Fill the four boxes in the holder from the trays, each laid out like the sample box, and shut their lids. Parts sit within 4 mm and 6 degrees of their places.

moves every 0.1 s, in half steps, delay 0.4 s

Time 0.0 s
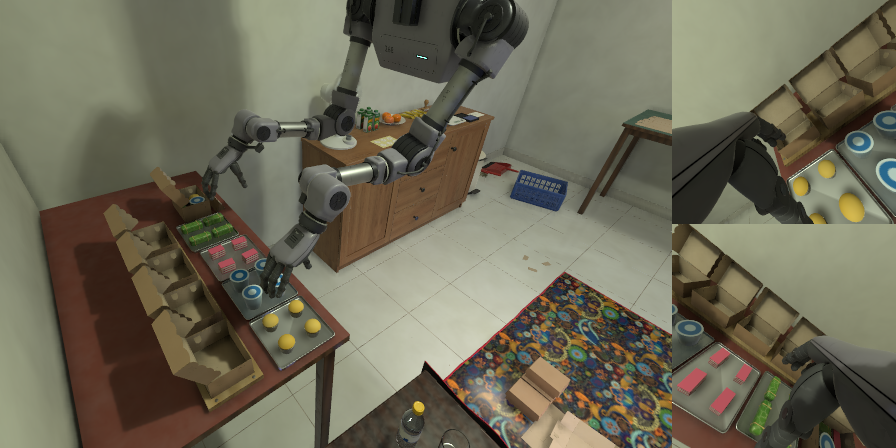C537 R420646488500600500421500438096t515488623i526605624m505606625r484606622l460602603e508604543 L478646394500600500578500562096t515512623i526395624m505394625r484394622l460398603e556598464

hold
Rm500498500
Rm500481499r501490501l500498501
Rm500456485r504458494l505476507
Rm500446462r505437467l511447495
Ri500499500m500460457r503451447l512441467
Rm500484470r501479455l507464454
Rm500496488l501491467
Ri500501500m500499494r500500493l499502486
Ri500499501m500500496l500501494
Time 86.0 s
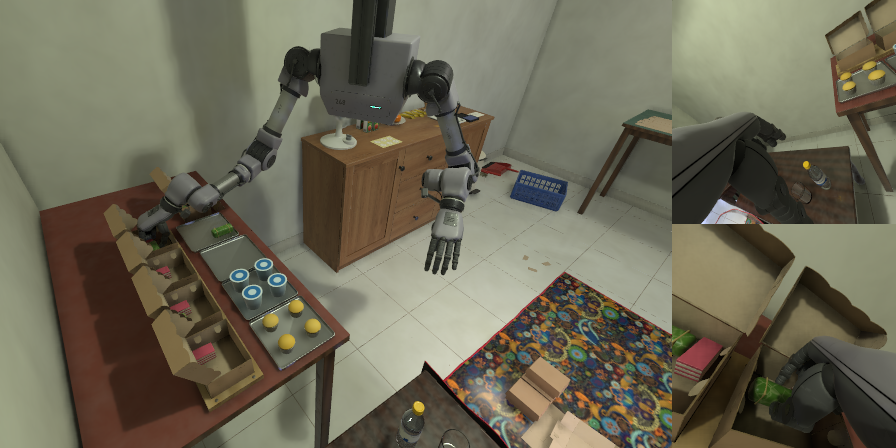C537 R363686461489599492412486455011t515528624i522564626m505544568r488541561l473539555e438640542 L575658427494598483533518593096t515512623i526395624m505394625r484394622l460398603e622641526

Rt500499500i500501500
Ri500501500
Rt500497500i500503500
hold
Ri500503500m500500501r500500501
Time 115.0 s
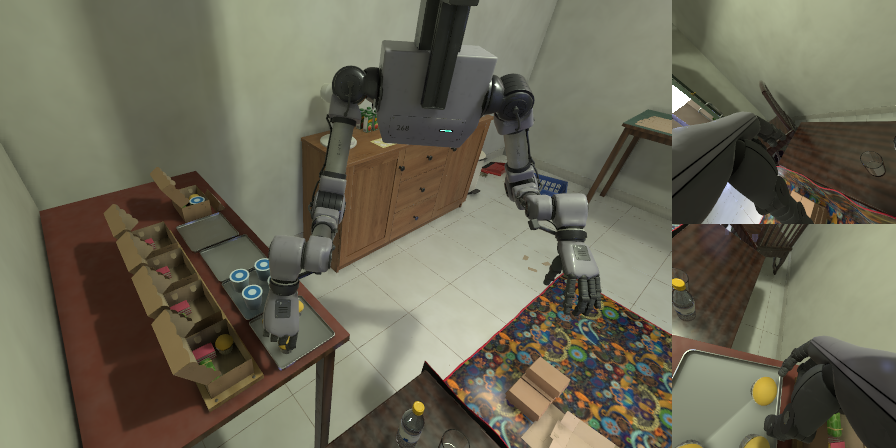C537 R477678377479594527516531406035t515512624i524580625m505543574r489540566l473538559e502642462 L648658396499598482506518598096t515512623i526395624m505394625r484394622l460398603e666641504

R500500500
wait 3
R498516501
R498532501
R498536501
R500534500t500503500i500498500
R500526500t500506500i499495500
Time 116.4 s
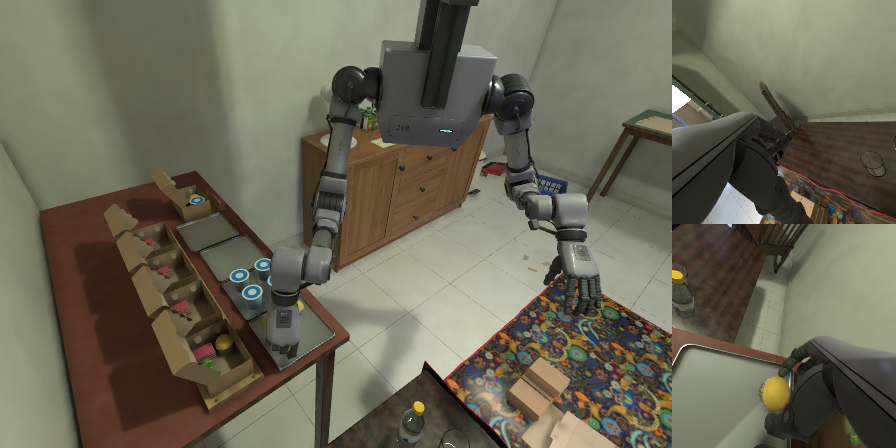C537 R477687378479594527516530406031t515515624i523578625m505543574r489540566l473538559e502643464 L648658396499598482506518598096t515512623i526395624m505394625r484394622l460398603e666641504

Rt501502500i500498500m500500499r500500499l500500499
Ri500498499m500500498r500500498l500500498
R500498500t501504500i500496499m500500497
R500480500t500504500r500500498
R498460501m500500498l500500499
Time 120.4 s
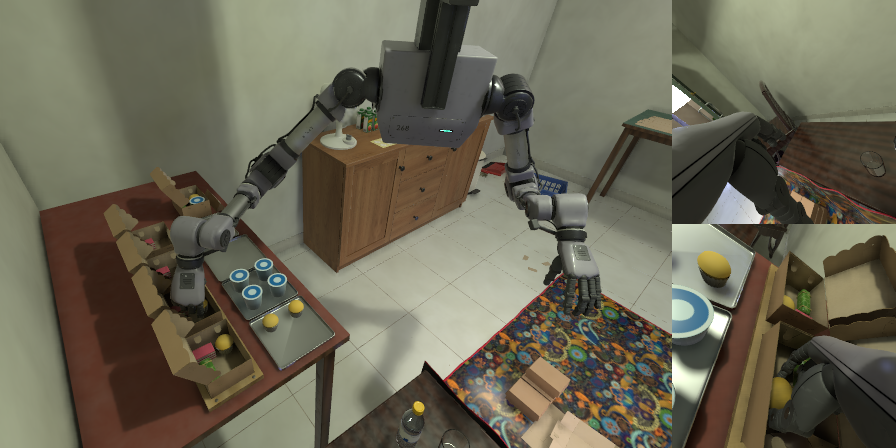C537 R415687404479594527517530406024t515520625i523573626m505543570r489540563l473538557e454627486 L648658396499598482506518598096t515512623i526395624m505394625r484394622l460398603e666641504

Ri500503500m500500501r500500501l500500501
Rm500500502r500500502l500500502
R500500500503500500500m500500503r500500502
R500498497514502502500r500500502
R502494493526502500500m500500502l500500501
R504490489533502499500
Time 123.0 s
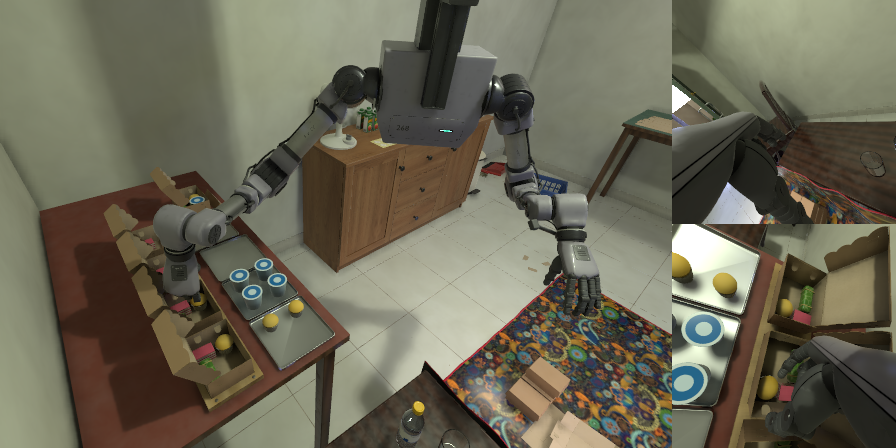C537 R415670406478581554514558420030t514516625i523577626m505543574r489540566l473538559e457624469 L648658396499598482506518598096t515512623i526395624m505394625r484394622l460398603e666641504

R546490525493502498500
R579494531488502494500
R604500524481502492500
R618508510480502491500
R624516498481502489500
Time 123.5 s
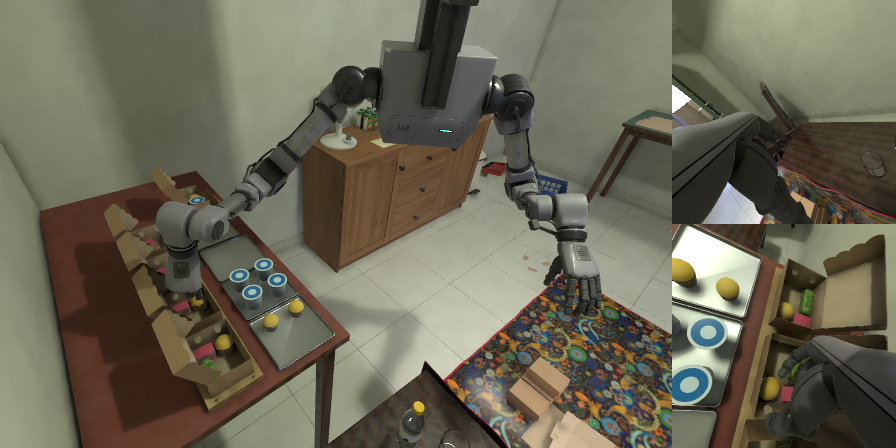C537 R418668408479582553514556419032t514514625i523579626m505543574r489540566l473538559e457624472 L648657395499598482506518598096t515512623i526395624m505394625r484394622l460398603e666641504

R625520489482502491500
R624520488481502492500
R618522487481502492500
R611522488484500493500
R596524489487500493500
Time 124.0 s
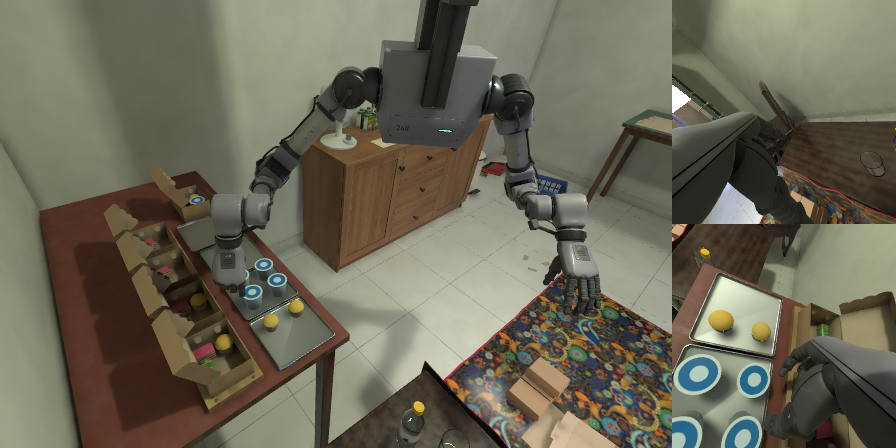C537 R446670410484590540516542411034t514513625i523580626m505543574r489540566l473538559e457630490 L648658396499598482506518598096t515512623i526395624m505394625r484394622l460398603e666641504

R573522492489500496500
R547520495492500496500
R526518497
R509512498
hold
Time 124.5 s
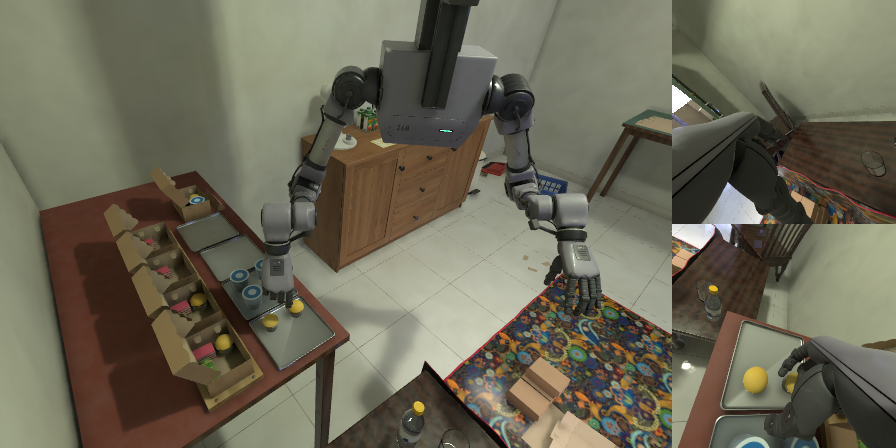C537 R475676406490596526517527405034t514513625i523580626m505543574r489540566l473538559e482645493 L648657396499598482506518598096t515512623i526395624m505394625r484394622l460398603e665641504

hold
hold
R501516502
R501530502
R501538502500502500500
R500532500t501503500i500498500
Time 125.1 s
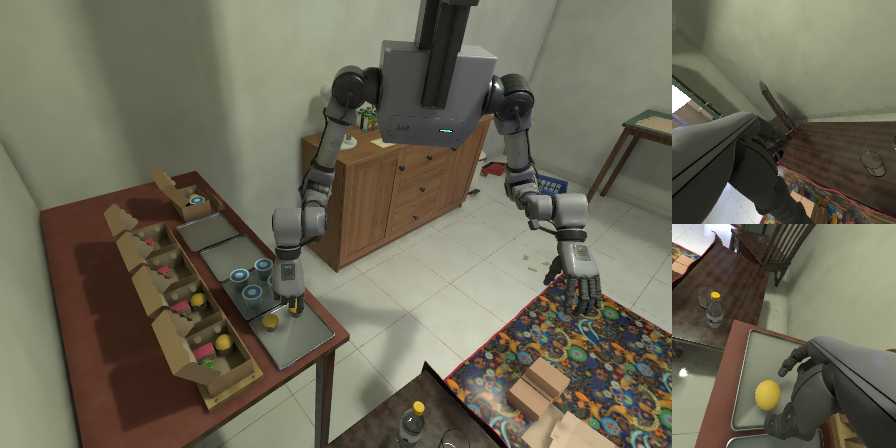C537 R480679406491597523517524405034t514513625i523580626m505543574r489540566l473538559e491649494 L648658396499598482506518598096t515512623i526395624m505394625r484394622l460398603e666641504

R502524499t501506500i500495500
R502516499
R500510500t500504500i500495500
Rt500504500i500495500
Rt500504500i500495500
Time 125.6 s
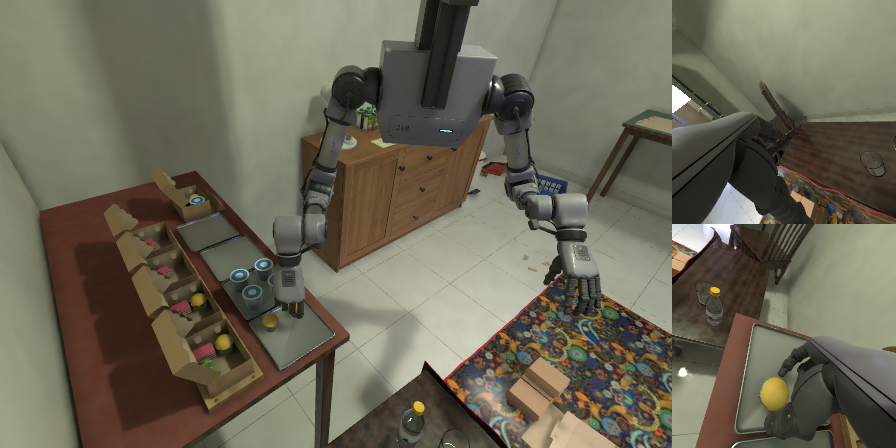C537 R481686406492597523517524404033t515513625i523580626m505543574r489540566l473538559e493649495 L648658396499598482506518598096t515512623i526395624m505394625r484394622l460398603e666641504

Rt500501500i500498500
Rt500502499i500497499m500500498r500500499l500500499
Rt500504499i499495499m500500497r500500498l500500498
R500496500i500496499r500500497
R497478500m500500498
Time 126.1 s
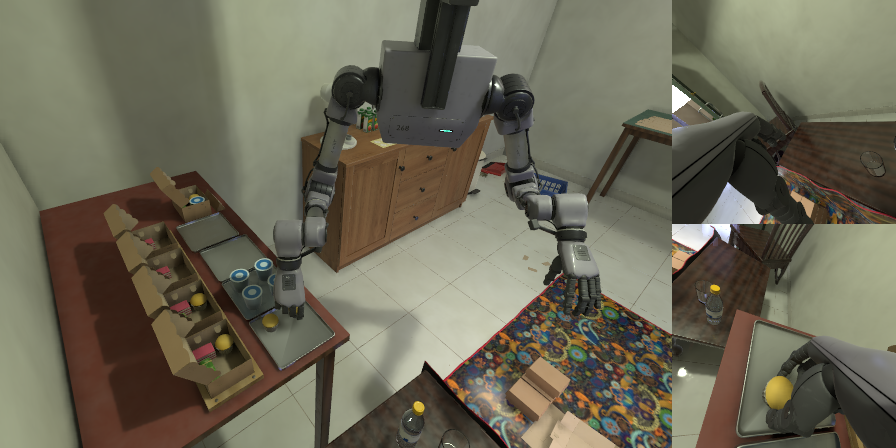C537 R481688406492597523517524404024t515519625i523573626m505543574r489540566l473538559e493649495 L648658396499598482506518598096t515512623i526395624m505394625r484394622l460398603e666641504

R489458496
R463452489
R435452480
R412452474
R402448471
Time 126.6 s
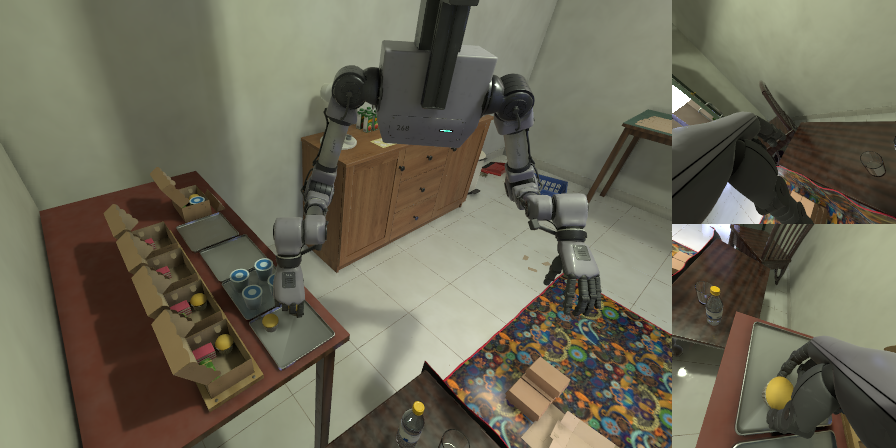C537 R480685406491597523517524404023t515519624i523572625m505543571r489540563l473538557e493649495 L648658396499598482506518598096t515512623i526395624m505394625r484394622l460398603e666641504

R402448471
R406450473
R421458476
R438468481
R459480487
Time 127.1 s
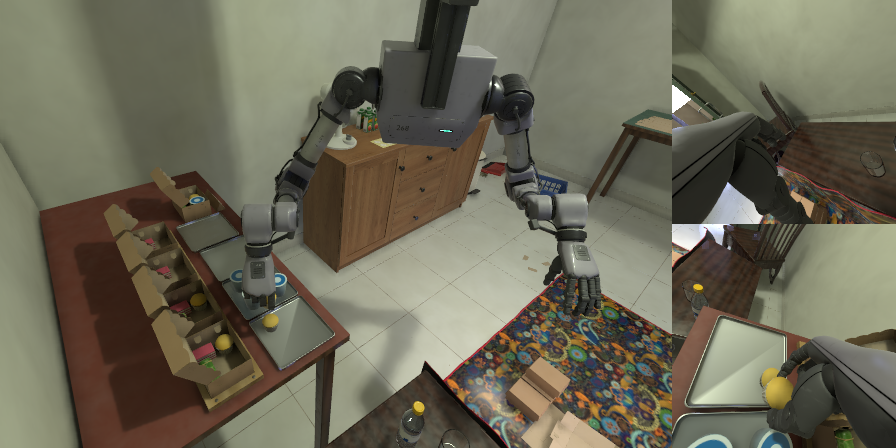C537 R461672400492597523517524404023t515520624i523572625m505543571r489540563l473538557e472640490 L648658396499598482506518598096t515512623i526395624m505394625r484394622l460398603e666641504

R474486493498500501500
R487492497
hold
hold
hold
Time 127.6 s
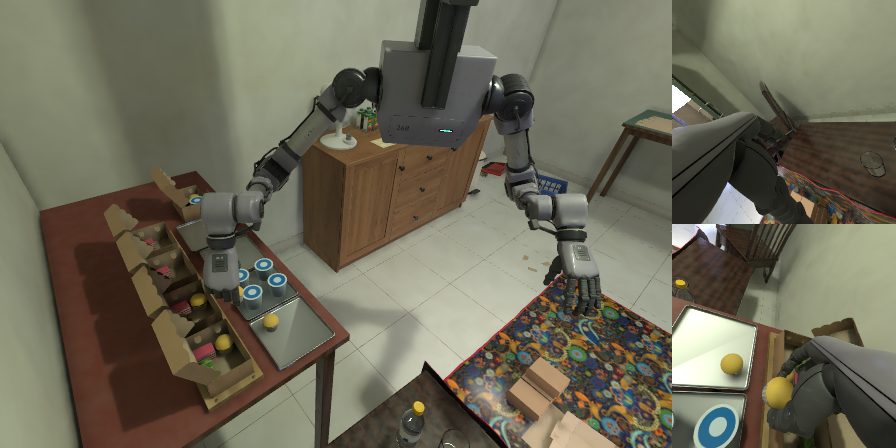C537 R444664395492597523517524404023t515520624i523572625m505543571r489540563l473538557e457629485 L648658396499598482506518598096t515512623i526395624m505394625r484394622l460398603e666641504

hold
B498497498
B491490494
B482480487
R494500505t502503500l500501499 B472471480
B465463475
B459458472
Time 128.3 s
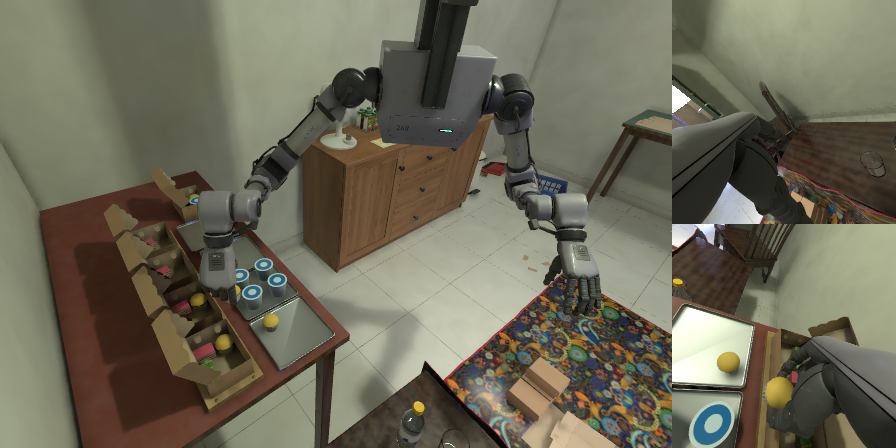C537 R442663396492597523516524404022t515520624i523572625m505543571r489540563l473538557e455628485 L647657396499598482507518598096t515512623i526395624m505394625r484394622l460398603e665641504

B456455469
B457456469
Rt499503500 B459457470
B464462474
B471470479
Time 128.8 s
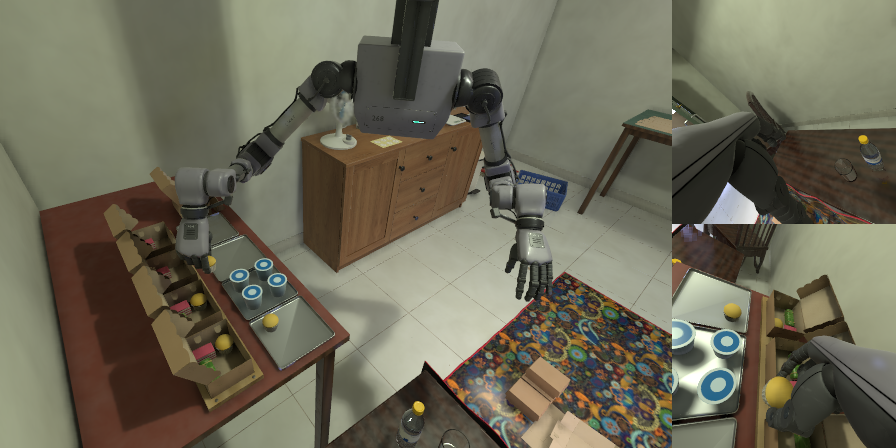C537 R417663425493597523508524403022t516520624i523572625m505543571r489540563l473539556e439628510 L621657408497598482515518597096t515512623i526395624m505394625r484394622l460398603e650641513

B480478486
B490489493
hold
hold
hold
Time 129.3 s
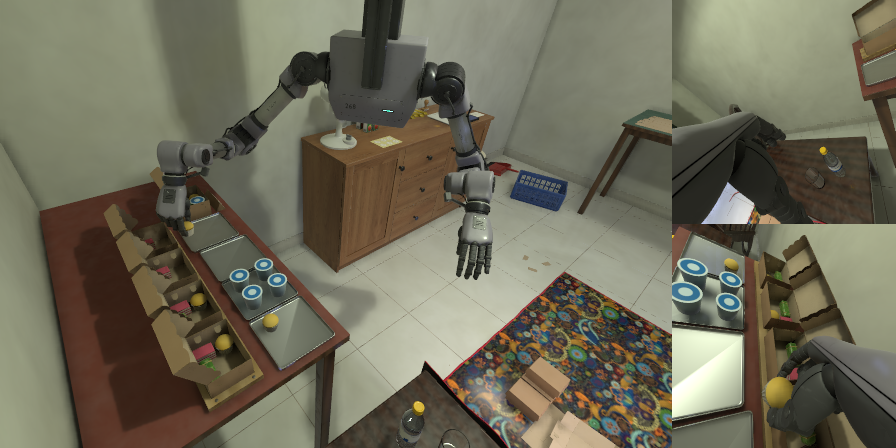C537 R391663462496597524499524403022t515521625i523572625m505543571r489540563l473539556e421628545 L593658425496598483524518595096t515512623i526395624m505394625r484394622l460398603e631641527

hold
hold
hold
R496500501
R475504510500494500500
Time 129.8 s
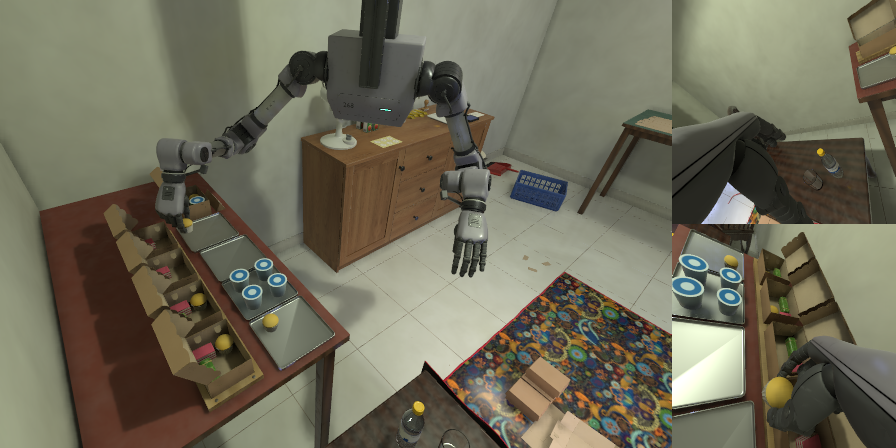C537 R390663464496597524498524403022t515521625i523572625m505543571r489540563l473539556e419628549 L592657426496598483525518595096t515512623i526395624m505394625r484394622l460398603e629641529

R450508517500488500500
R422512527500482500500
R406516530500480500500
R412518525500482500500
R427518515500486500500
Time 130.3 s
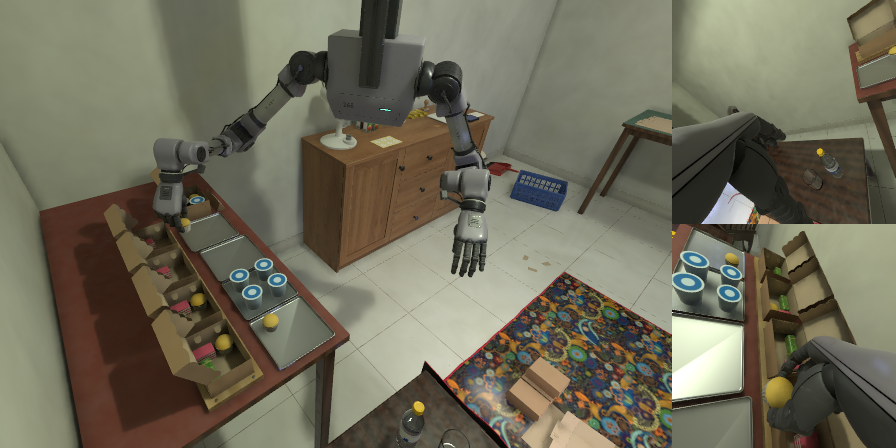C537 R387664465495597524501524403022t515521625i523572625m505543571r489540563l473539556e418627550 L592657426496598483525518595096t515512623i526395624m505394625r484394622l460398603e629641529

R451514503500492500500
R470510498500496500500
R489506496
hold
R500500500
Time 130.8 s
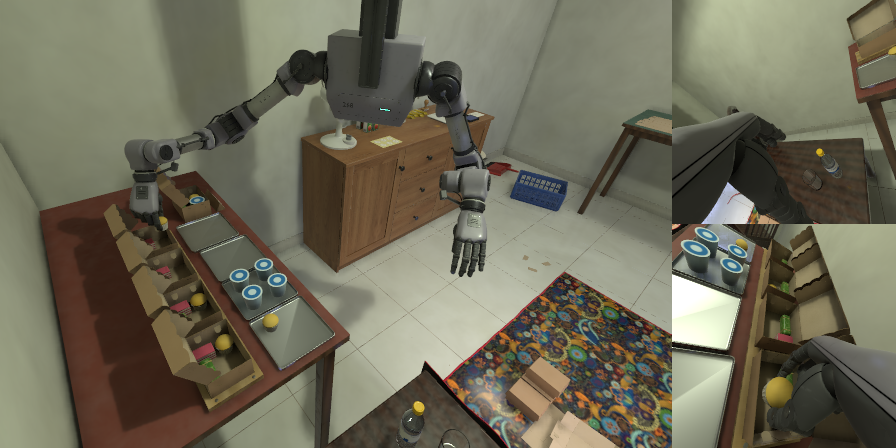C537 R365668471492597523516524404022t515521625i523572625m505543571r489540563l473539556e411618548 L591658426496598483525518595096t515512623i526395624m505394625r484394622l460398603e629641529

hold
hold
hold
hold
hold
hold
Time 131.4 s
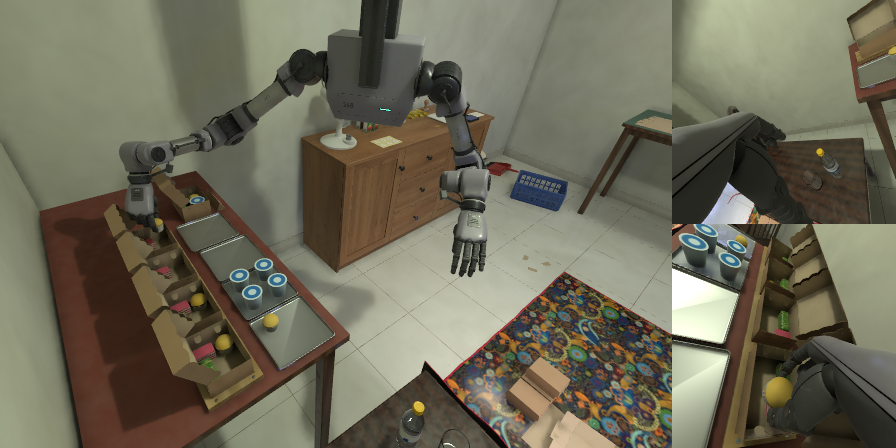C537 R363669471492597523517524404022t515521625i523572625m505543571r489540563l473539556e411618544 L591658426496598483525518595096t515512623i526395624m505394625r484394622l460398603e629641529

R502500499
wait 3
R501520502
R503542503
R504560502
R503564500498498501500
R500556500
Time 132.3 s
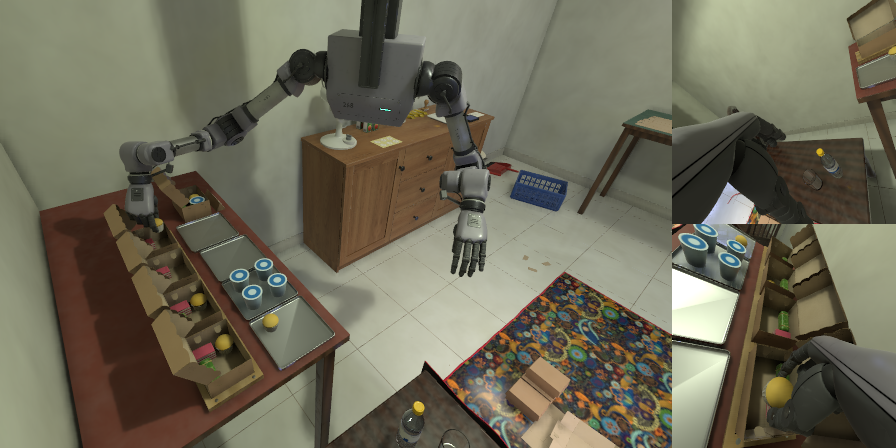C537 R363669470492597523517524404022t515521625i523572625m505543571r489540563l473539556e411618544 L591658426496598483525518595096t515512623i526395624m505394625r484394622l460398603e629641529

R500544500
R499528498
R499518498i500498500
R500508500t500501500i500499500
Rt500499500i500501500
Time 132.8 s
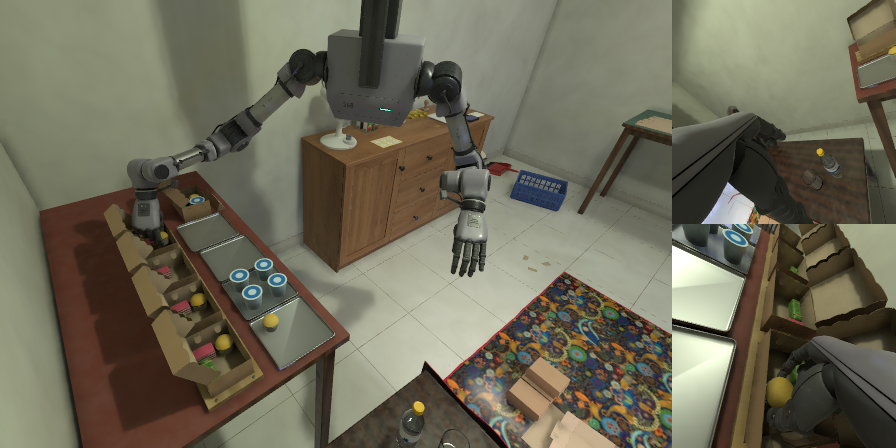C537 R363684471491597522517524404022t515521625i523572625m505543571r489540563l473539556e416623541 L591658426496598483525518595096t515512623i526395624m505394625r484394622l460398603e629641529

hold
Rt500499500i500501500
Rt500498500i500501500
Rt500497500i500503500
Rt500496500i500503500
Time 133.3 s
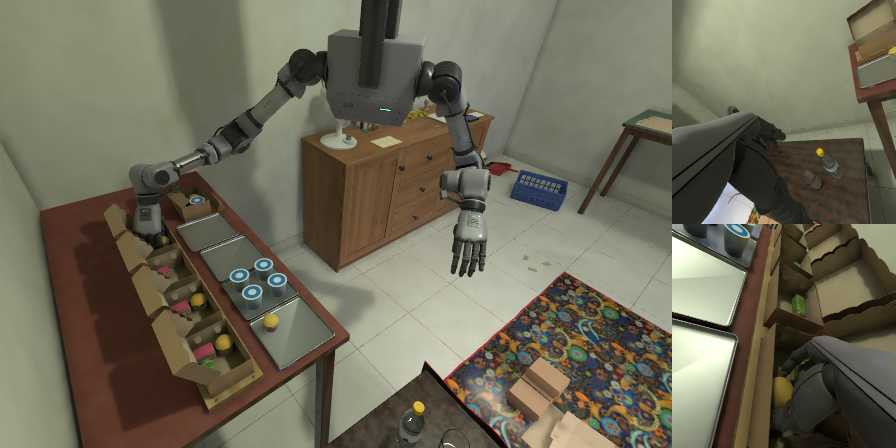C537 R363687471491597522517523404023t515520625i523573626m505543571r489540563l473539556e417624539 L591658426496598483525518595096t515512623i526395624m505394625r484394622l460398603e629641529

Rm500500501r500500501l500500501
Rm500500502r500500502l500499502
R500500500503500500500m500500503r500500502
R500496497515500506500r500500502l500499502
R504492492529498510500l500500501
R504490489537498514500m500500501
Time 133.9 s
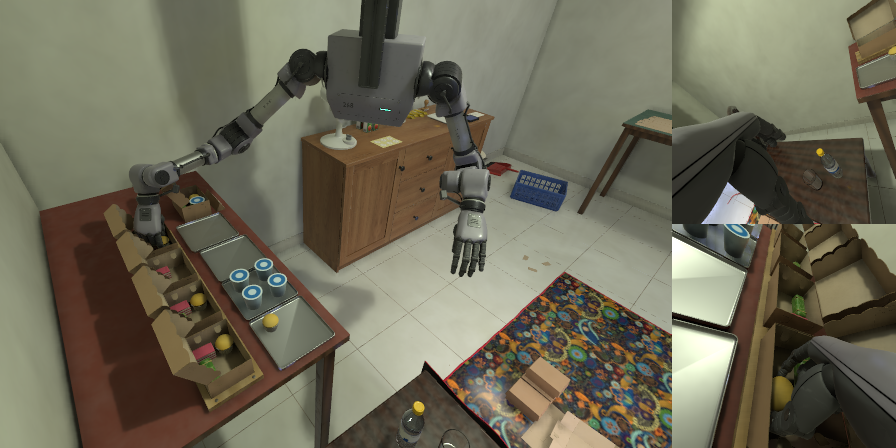C537 R363687471491597522517523404029t515516625i523576626m505543571r489540563l473538557e417624539 L591658426496598483525518595096t515512623i526395624m505394625r484394622l460398603e629641529

R504490489540496514500t500501500
R503492495530496512500
R500494500520498509500
R495498509512500506500
R493498513507500502500
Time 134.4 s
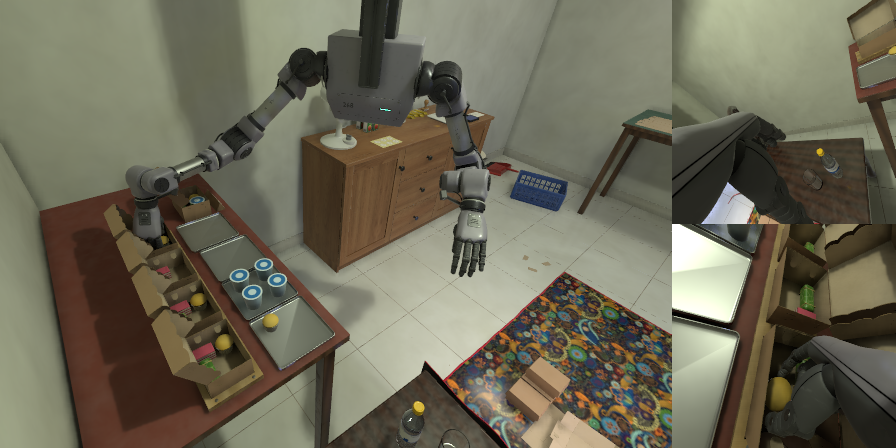C537 R364686470484590541516544411030t514515625i523577626m505543574r489540566l473538559e421624529 L591658426496598483525518595096t515512623i526395624m505394625r484394622l460398603e629641529

R491498515504500502500
R493500513504500502500
R496500508
R500496503
R505476496
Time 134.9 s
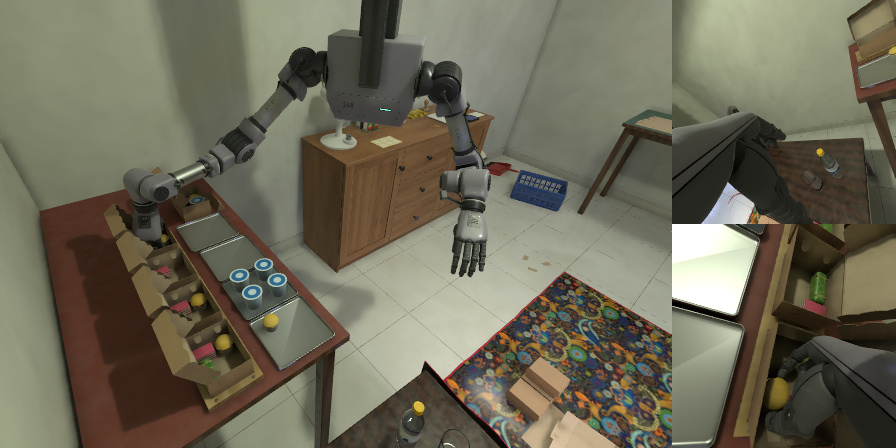C537 R363684472479582553514556419029t515516625i523577626m505543574r489540566l473538559e424623520 L591658426496598483525518595096t515512623i526395624m505394625r484394622l460398603e629641529

R507456492
R507440492
R506438498
R504452502
R503470500
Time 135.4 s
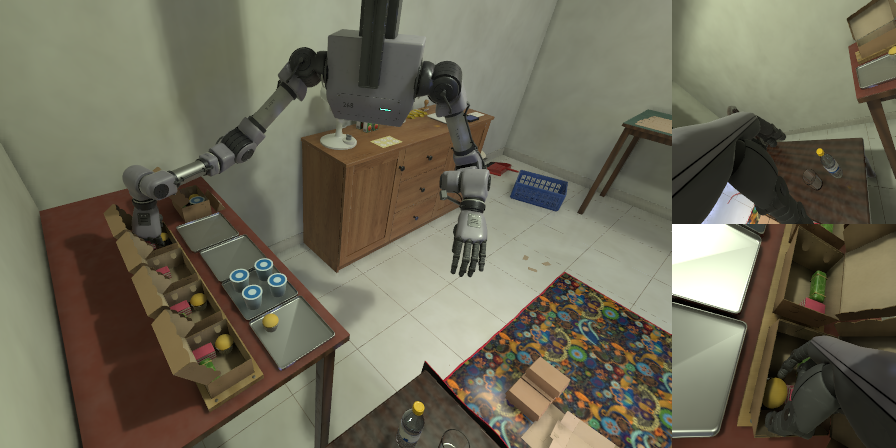C537 R363681473478581554514558420029t515516625i523577626m505543574r489540566l473538559e423623522 L591658426496598483525518595096t515512623i526395624m505394625r484394622l460398603e629641529

R502486499
hold
hold
hold
R529494497497500500500t500497500i500503500
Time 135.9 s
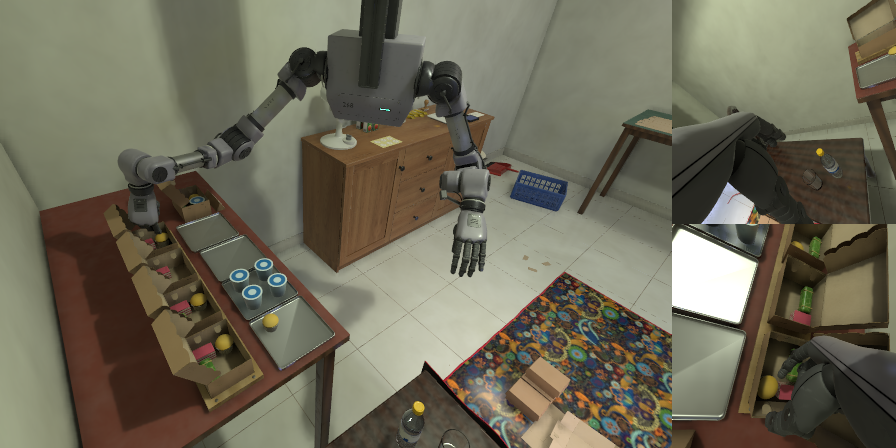C537 R364669472478581554514558419029t515516625i523577626m505543574r489540566l473538559e421622524 L591658426496598483525518595096t515512623i526395624m505394625r484394622l460398603e629641529

R560488488493500498500t500496500i500504500
R589492464492500496500
R602494436491500495500
R608496418491502495500
R606498415489502496500
R604500416489502496500
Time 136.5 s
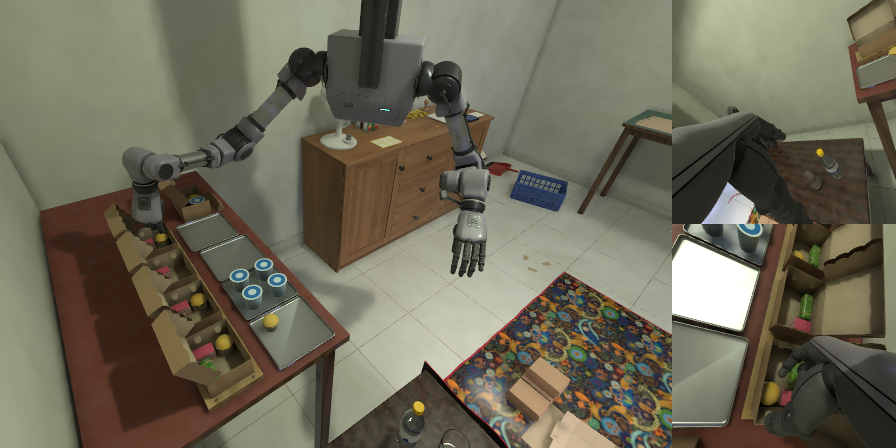C537 R369667471479582553514556418032t514514625i523579626m505543574r489540566l473538559e422625528 L591658426496598483525518595096t515512623i526395624m505394625r484394622l460398603e629641529

R605500413489500496500
R605500413491500495500
R605500413491500495500
R605498413489500496500
R605500413489502496500
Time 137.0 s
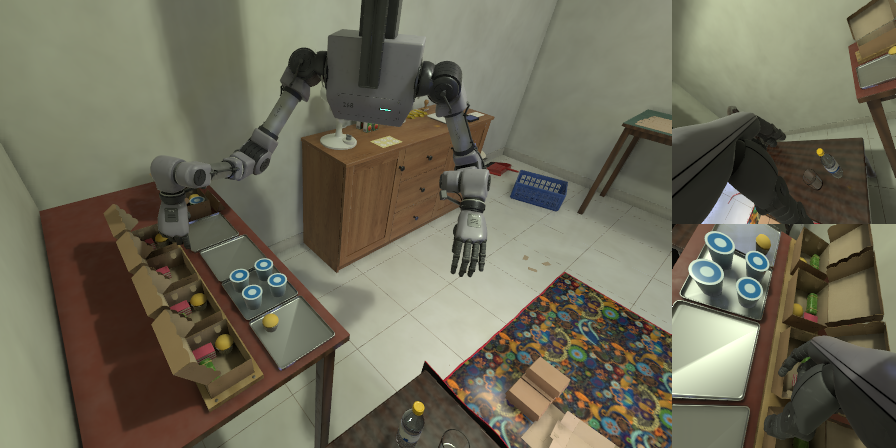C537 R397667451482588545515547413035t514512625i524580626m505543574r489540566l473538559e439632516 L591658426496598483525518595096t515512623i526395624m505394625r484394622l460398603e629641529

R604500416489502496500
R604500416489500496500
R603500417489500496500
R601500416489500496500
R601506416486500496500
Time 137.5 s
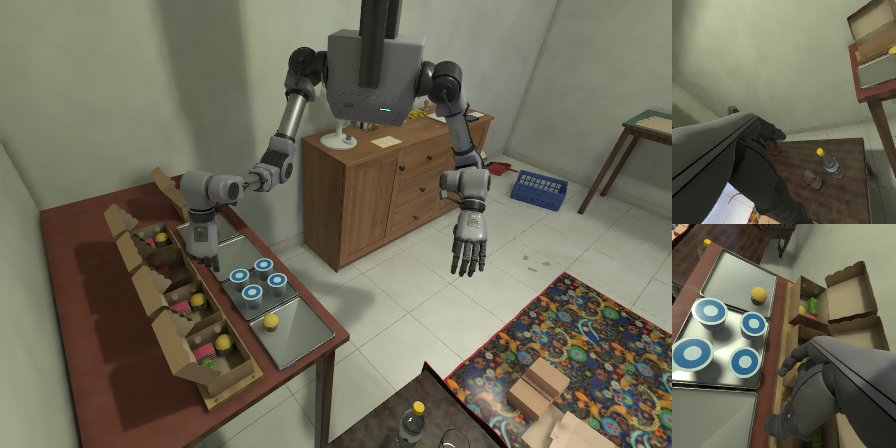C537 R425667427486592537516539409035t514512625i524580626m505543574r489540566l473538559e459631501 L591658426496598483525518595096t515512623i526395624m505394625r484394622l460398603e629641529

R598516418487500497500
R578538437492502496500
R554556456493502498500
R525554480
R508538494497500500500
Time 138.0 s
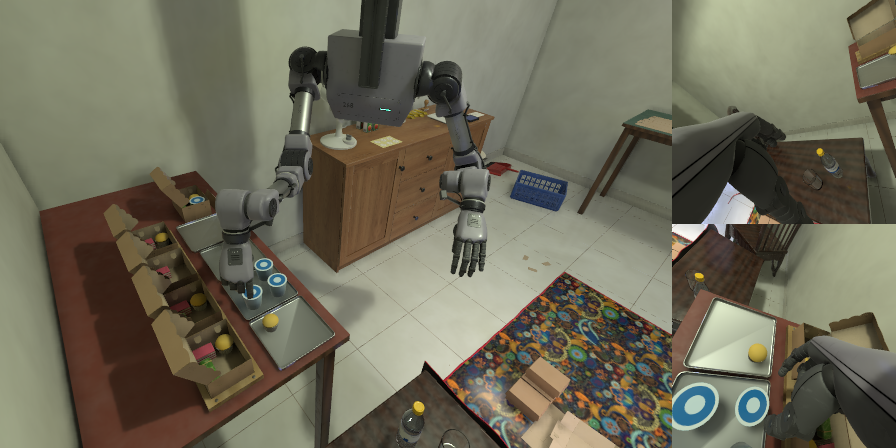C537 R452667404490596527517529406035t514512625i524581626m505543574r489540566l473538559e477622488 L591658426496598483525518595096t515512623i526395624m505394625r484394622l460398603e629641529

R499522498
hold
hold
hold
R498516501
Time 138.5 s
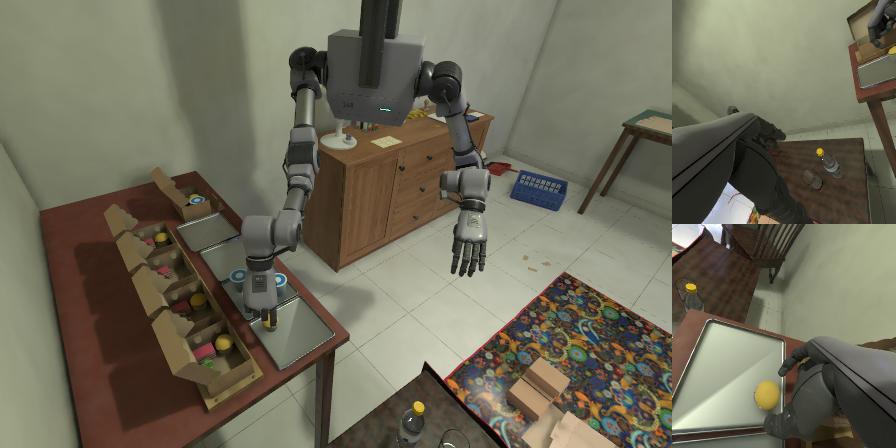C537 R465678394491597523517524405035t515512625i524581626m505543574r489540566l473538559e481614482 L591658426496598483525518595096t515512623i526395624m505394625r484394622l460398603e629641529

R497532500
R497536500
R498532501t501502500i500498500
R500524500t501506500i500495500
R500516500
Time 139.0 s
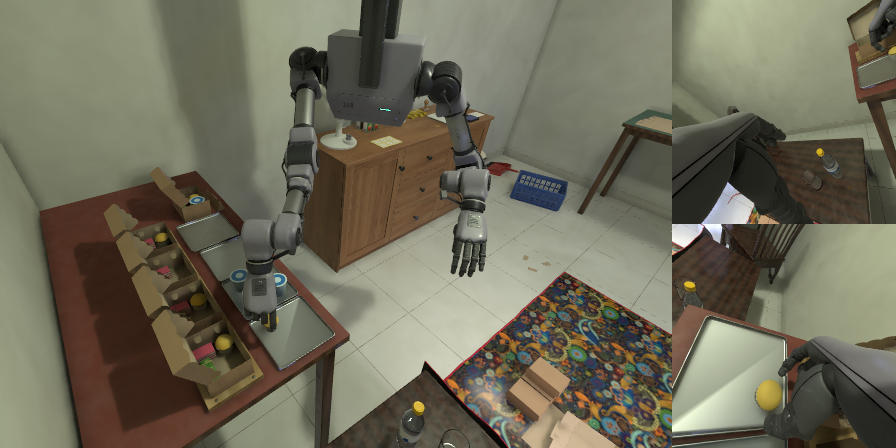C537 R465681393491597523517524404035t515512625i524581626m505543574r489540566l473538559e481614482 L591658426496598483525518595096t515512623i526395624m505394625r484394622l460398603e629641529

Rt500505500i500495500
R500504500t500504500i500495500
Rt500504500i500495500
Rt500500499i500499500
Rt500503499i500498499m500500499r500500499l500500499
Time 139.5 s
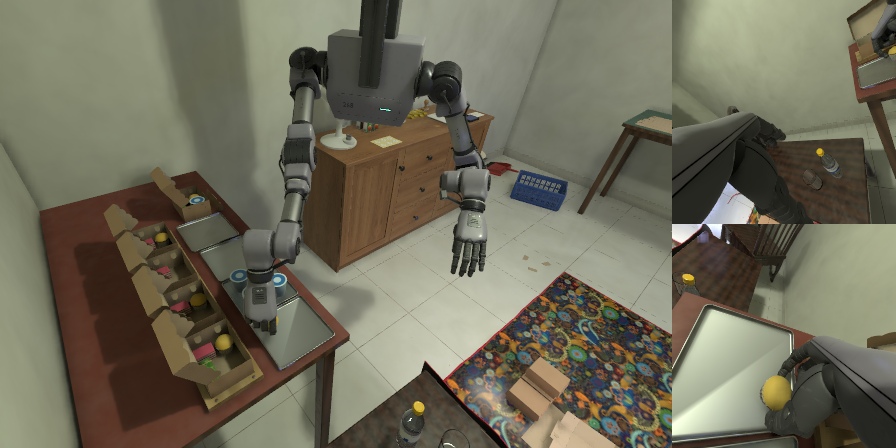C537 R464688393491597523517524404027t515517625i523576626m505543574r489540566l473538559e479610480 L591658426496598483525518595096t515512623i526395624m505394625r484394622l460398603e629641529

Rm500500498r500500498
R500494500t500504500i500497500m500500497l500500498
R502470499r500500498
R498444501m500500498
R486418508
R468404521
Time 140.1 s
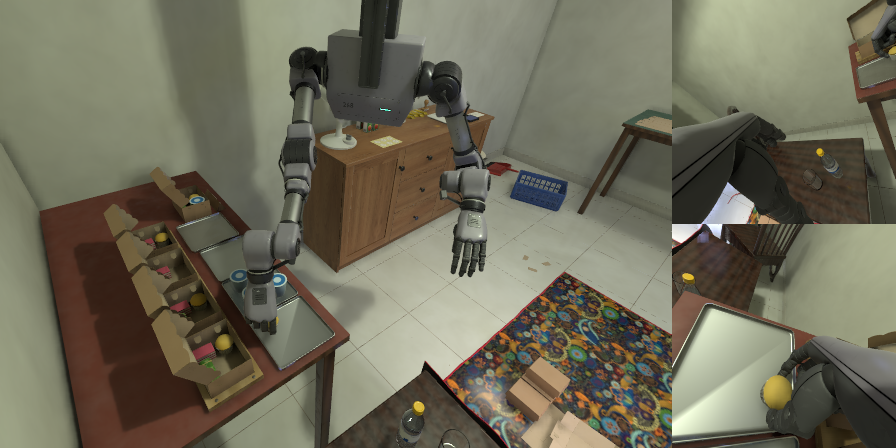C537 R464688394491597523517524404024t515519624i523573625m505543573r489540565l473538558e479610479 L591658426496598483525518595096t515512623i526395624m505394625r484394622l460398603e629641529

R435422540
R406452558
R387482570502500499500
R383496574
R383502574
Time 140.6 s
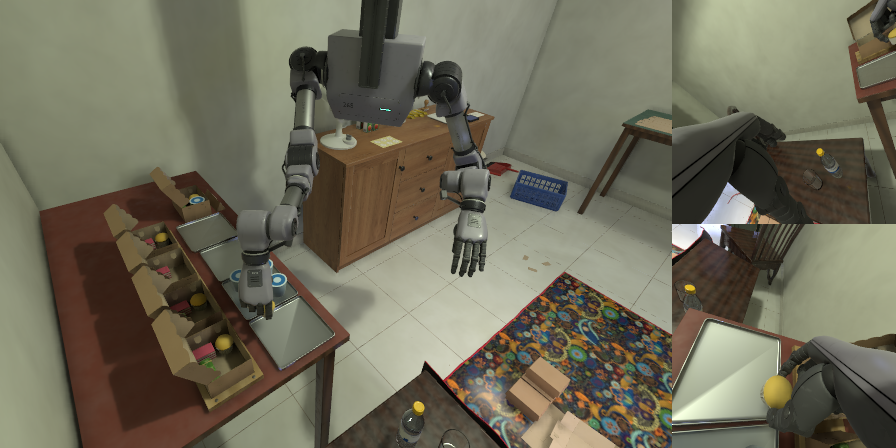C537 R462672395491597522517523404023t515520625i523573626m505543570r489540563l473538557e480617485 L591657426496598483525518595096t515512623i526395624m505394625r484394622l460398603e629641529

R384502570
R383504571
R384504573
R386504572t501503499i500496499
R386504569
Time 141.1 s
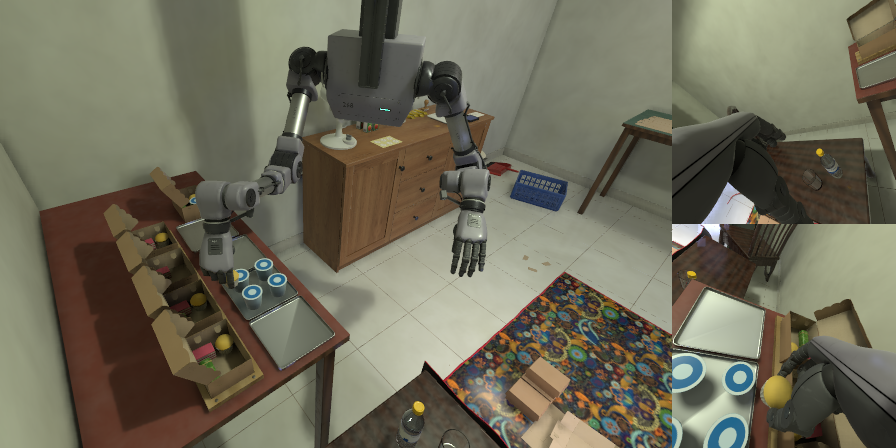C537 R434666413492597522517523404023t515520625i523573626m505543570r489540563l473538557e464628496 L591658426495598483525518595096t515512623i526395624m505394625r484394622l460398603e629641529

R394506557
R412508540
R437510520
R463510505
R483506498
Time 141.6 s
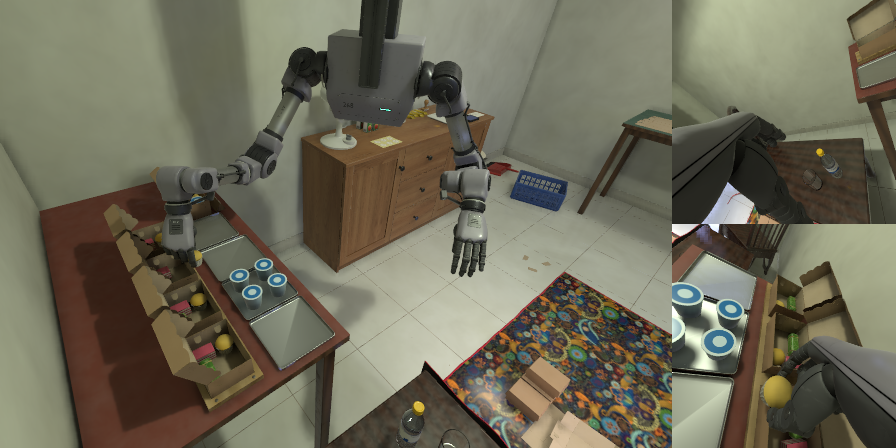C537 R403667432492597522517524404022t515520624i523572625m505543570r489540563l473538557e440630512 L591658426495598483525518595096t515512623i526395624m505394625r484394622l460398603e630641529

hold
hold
hold
hold
hold
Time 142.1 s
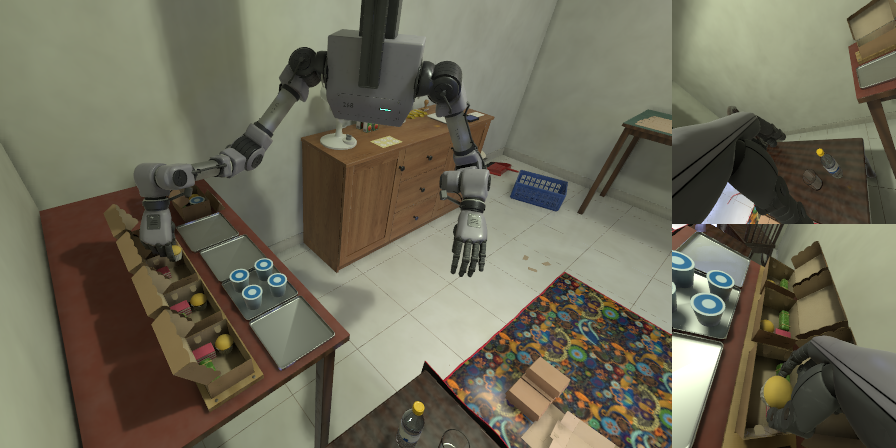C537 R388669438492597523517524404022t515520624i523572625m505543570r489540563l473538557e431626515 L591658426496598483525518595096t515512623i526395624m505394625r484394622l460398603e629641529

R501520502
R501542502
R503560503
R500564500
R498554501
R500540500
R500526500
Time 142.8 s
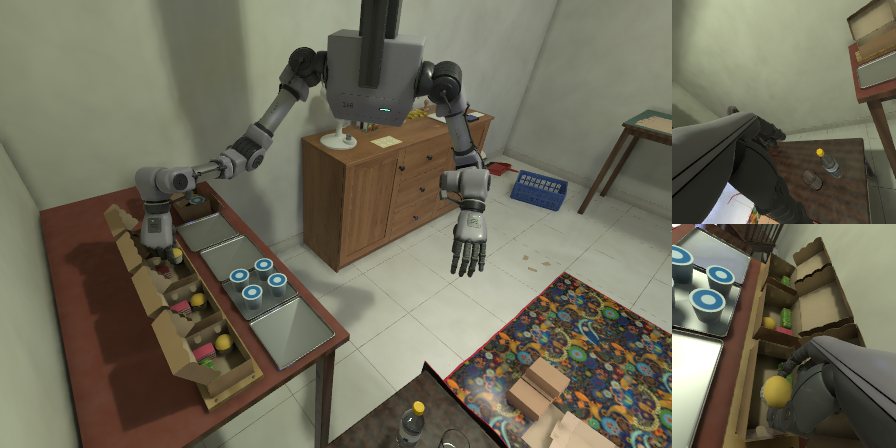C537 R389673438492597523517524404022t515521624i523572625m505543570r489540563l473538557e432627515 L591658426496598483525518595096t515512623i526395624m505394625r484394622l460398603e629641529

R500518500t500502500i500498500
Rt500501500i500499500
R499502498t500499500i500501500
hold
Rt500499500i500501500
